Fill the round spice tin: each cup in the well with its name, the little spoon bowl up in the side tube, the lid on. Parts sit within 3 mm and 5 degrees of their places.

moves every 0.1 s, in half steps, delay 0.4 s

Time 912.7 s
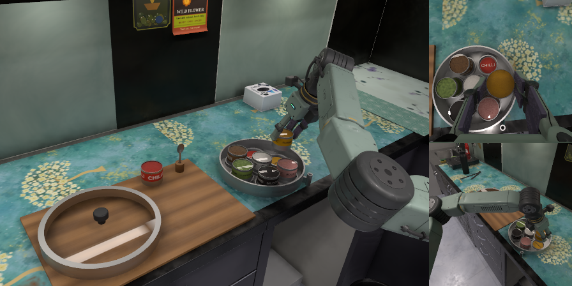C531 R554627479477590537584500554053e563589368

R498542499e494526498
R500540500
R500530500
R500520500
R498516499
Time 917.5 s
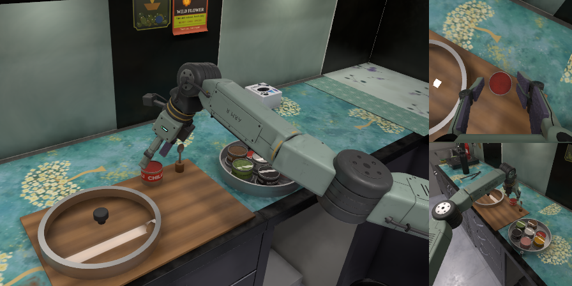C531 R470631448458589518539500592064e562595379

R502532501
R500526500
R500514500500500500483
R500506500
R500506500
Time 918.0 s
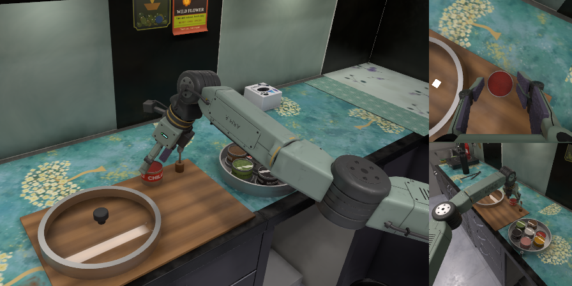C531 R470637449458589518539500592064e561598377

hold
hold
hold
R500502500500500500493
hold
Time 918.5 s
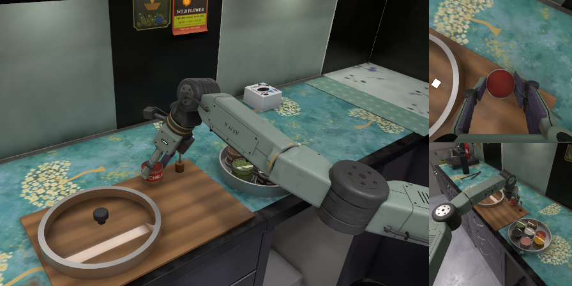C531 R470640449458589518539500592053e561599377

hold
R500484500500500500504
R500464500
R500436500
R502418501
R506420502
R514434508
R536450519
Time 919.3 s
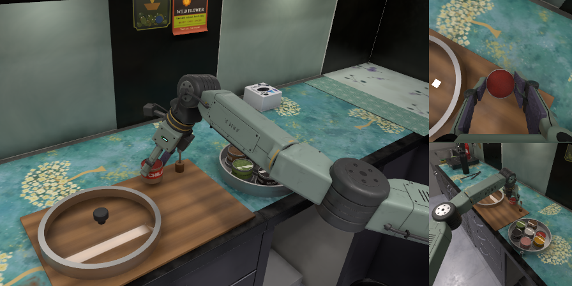C531 R469635449458589518539500592053e561595378

R561462536e505484484
R578478543
R585490547
R590496547
R591498549
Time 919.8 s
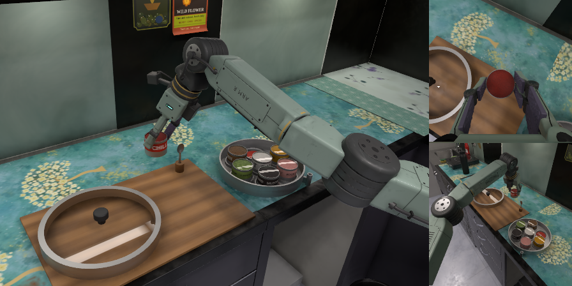C531 R474618451458589518539500592053e564588381

R590500550
R592502551
R592506551
R590510550
R588518549
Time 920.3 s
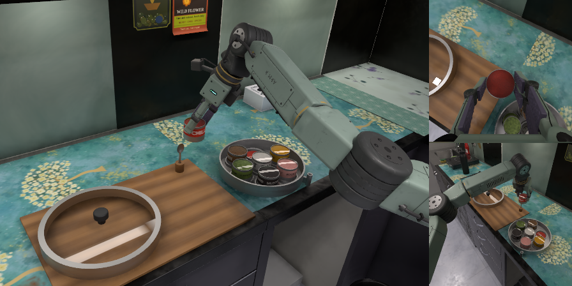C531 R497614463457588518538500592053e564584376

R587526548
R580536543
R570544537
R550540527
R531530518
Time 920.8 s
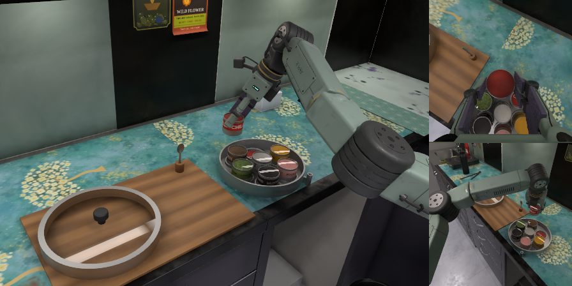C531 R524617479457589518538500592053e566582382

R516516509
hold
hold
hold
R498514499
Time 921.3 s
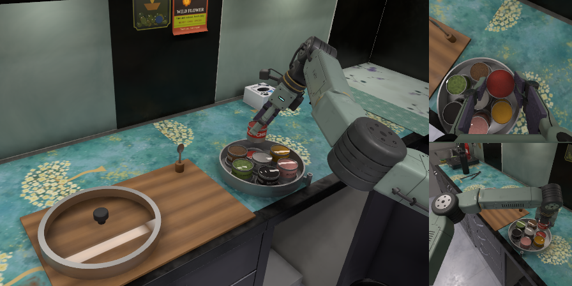C531 R538626486457589517538500592053e566583386

R498528499
R498540499
R501544498
R501538498
R500530500
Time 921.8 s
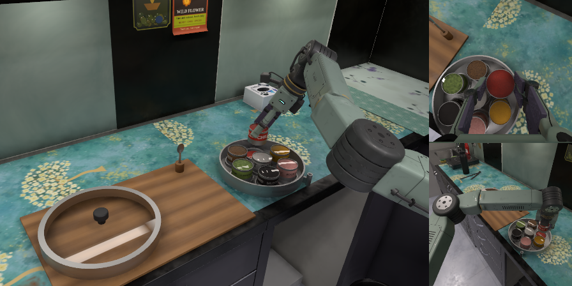C531 R538629486458589518539500592053e565584386

R500522500
R500516500
R500508500
hold
hold
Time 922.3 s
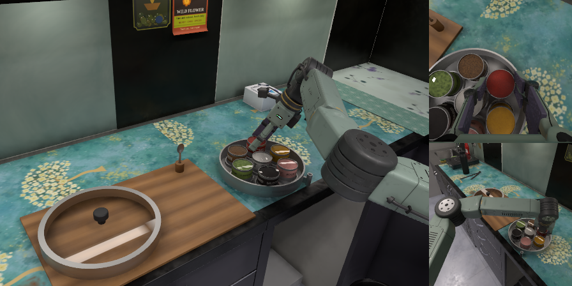C531 R538639486458589517538500592053e564589385

R500500500500500500510
R500500500500500500505
hold
hold
hold
hold
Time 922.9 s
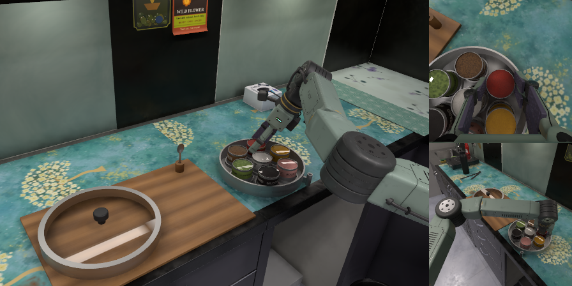C531 R538641486458589518539500592053e564590385

R500482500
R500462500
R494442498
R482432491500500500482
R456436479498506499500
R430450467498512496500
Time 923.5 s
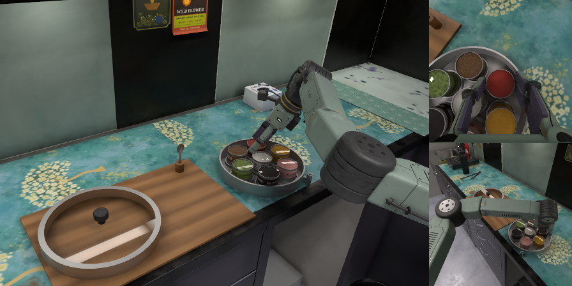C531 R538639486458589518539500592058e564589385

R416468462496520495500
R410482460496528495500
R410490460496534495500
R412498461495534494500
R413500462495534494500
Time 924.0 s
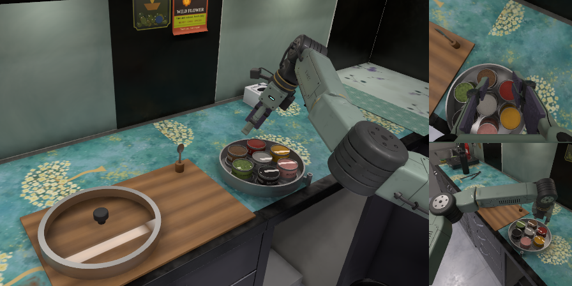C531 R529623482460590519543500590042e565584382

R412500461495534496500
R414502461497528498500
R418502463497520498500
R436504472498512499500
R457508480
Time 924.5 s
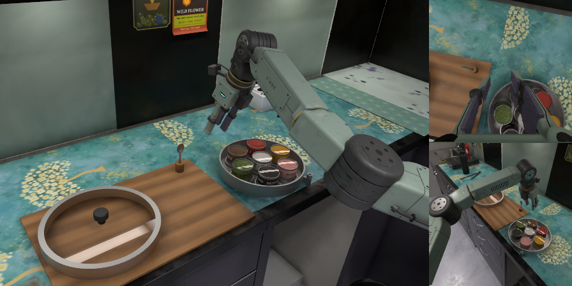C531 R505621471473593525568500574040e563588380

R480506490
R494500498
R499498502499500502500
hold
hold
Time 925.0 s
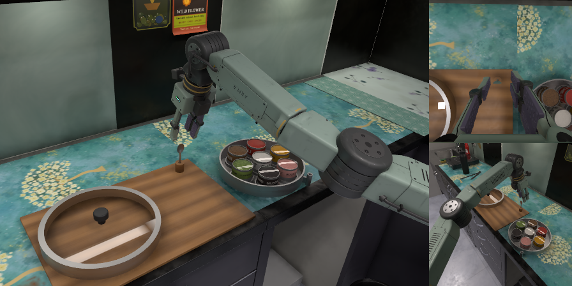C531 R486622462480594528579499561040e564591390

hold
hold
R500514500
R500528500
R499538502
R500536500
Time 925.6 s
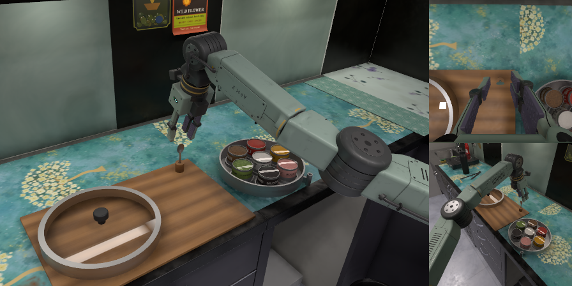C531 R485622462479594527579500561040e564591391

R500530500
R500520500
hold
hold
R498500499
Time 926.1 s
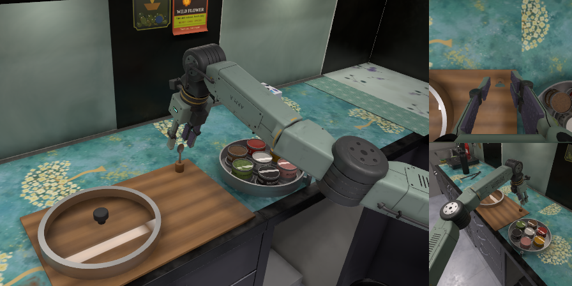C531 R485629462479594527579500561040e563594387

R498500499500500500478
R500502500
hold
hold
hold
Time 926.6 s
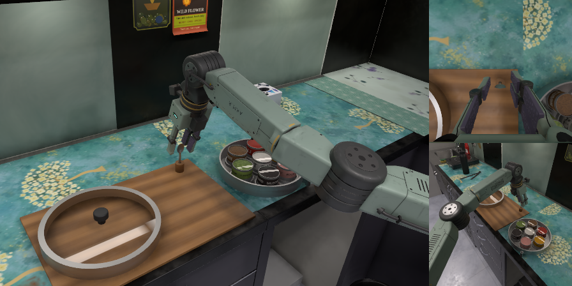C531 R485632462479594527579500561040e562596386

hold
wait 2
R500480500
R500460500
R504446501
R512444501
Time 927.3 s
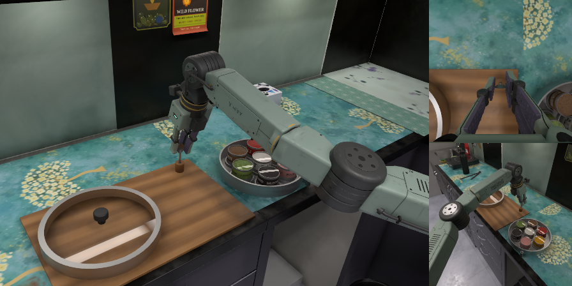C531 R485632462479594527579500561020e562596386

R537458498
R567470498
R590484493
R608492493e497500415
R610498493
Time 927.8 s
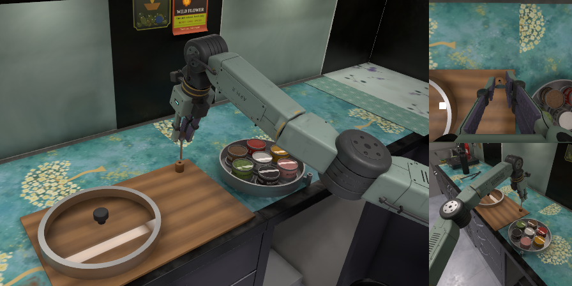C531 R486622462479594527579500561020e564590389

R612502494
R613502493
R610500493
R610500493
R609500495
